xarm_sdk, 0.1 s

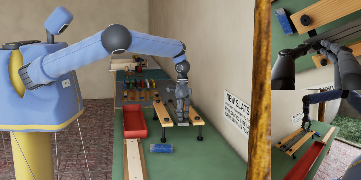R 814 -63 143, 0 1 -100, 16 99 1, 28, tips 0 -26 176, 15 25 178, -15 25 178. Base. Camera 926 -1608 650, -22 95 -23, 97 22 -3
arm.set_servo_cartesian([814.2, -62.6, 142.7, 179.4, -0.3, 170.7])
arm.set_gripper_position(156)
arm.move_thumb(0.0, -25.9, 176.1)
arm.move_index(15.2, 24.5, 178.0)
arm.move_middle(-15.2, 24.7, 177.7)
base.move(0.0, 0.0, 0.0)

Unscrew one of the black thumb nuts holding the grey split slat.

arm.set_servo_cartesian([813.1, -62.7, 143.4, 179.4, -0.3, 146.7])
arm.move_index(15.2, 24.6, 177.9)
arm.move_middle(-15.2, 23.9, 177.6)
